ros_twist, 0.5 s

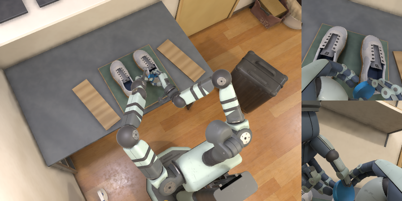R 575 -24 962, 68 39 -62, 73 -39 56, 38, tips 13 12 104, 21 62 106, 5 63 105, -9 36 47. L 578 -2 967, -1 -83 -56, -68 -41 61, 29, tips 13 -18 105, 20 -59 105, 5 -59 105, -8 -34 55. Base. Camera 89 365 2260, 27 -23 -94, -50 -86 6

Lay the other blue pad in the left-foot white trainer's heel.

right_twist: {linear: {x: 0.000, y: 0.000, z: 0.000}, angular: {x: 0.00, y: 0.00, z: 0.00}}
right_gripper: {position: 0.023}
right_thumb: {thumb_x: 0.000, thumb_y: 0.000, thumb_z: 0.000}
right_index: {index_x: 0.000, index_y: 0.000, index_z: 0.000}
right_middle: {middle_x: 0.000, middle_y: 0.000, middle_z: 0.000}
right_ring: {ring_x: 0.000, ring_y: 0.000, ring_z: 0.000}
left_twist: {linear: {x: 0.000, y: -0.003, z: 0.000}, angular: {x: 0.00, y: 0.00, z: 0.00}}
left_gripper: {position: 0.011}
left_thumb: {thumb_x: 0.001, thumb_y: -0.017, thumb_z: 0.000}
left_index: {index_x: 0.000, index_y: 0.019, index_z: 0.000}
left_middle: {middle_x: 0.000, middle_y: 0.015, middle_z: 0.000}
left_ring: {ring_x: 0.000, ring_y: 0.000, ring_z: 0.000}
cmd_vel: {linear: {x: 0.000, y: 0.000}, angular: {z: 0.000}}
